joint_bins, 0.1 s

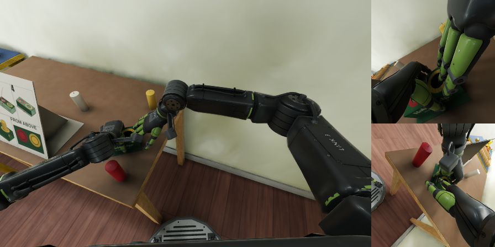R joints 73 13 -85 93 73 -65 -12, 429 79 73, 11 -19 -98, 3 98 -19, 48, tips 69 88 87, 34 145 95, 6 155 100, -23 148 93, -49 123 83. L joints 33 55 -60 124 6 -77 78, 461 240 29, 21 5 -98, -96 -20 -22, 61, tips 16 9 123, 16 -90 127, 7 -45 64, -10 -43 58, -22 -42 52. Torso joints 461. Base. Camera 98 -1 573, 62 -2 -79, -3 -100 0

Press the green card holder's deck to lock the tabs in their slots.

128 128 128 128 128 128 128 126 128 128 128 128 128 128 128 128 128 128 128 128 128 128 128 128 128 128 128 128 128 128 121 128 128 128 128 128 128 128 128 128 128 128 128 128 128 128 128 128 128 128
